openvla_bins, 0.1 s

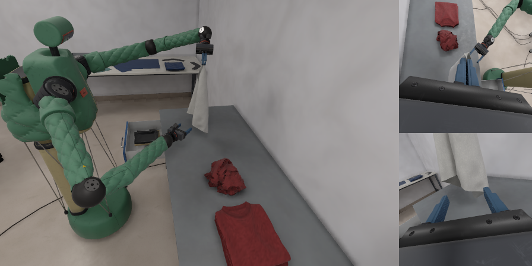R -98 -38 1348, 50 -42 75, 86 34 -38, 76. L 28 -443 1271, -4 98 -18, -100 -5 -3, 2. Base. Camera 1814, 5 -81 -58

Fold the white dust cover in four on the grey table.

127 125 131 128 136 133 185 128 128 128 128 128 128 0 128 128 128
